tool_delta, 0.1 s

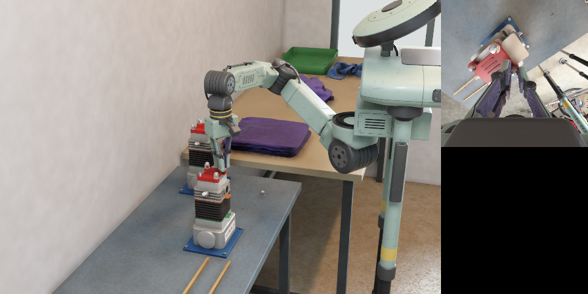R -15 736 1557, 1 100 0, 85 -1 52, 12. Base. Camera 992, -1 40 92, 100 3 0

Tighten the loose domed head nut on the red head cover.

R500499500501500554496 B500500500
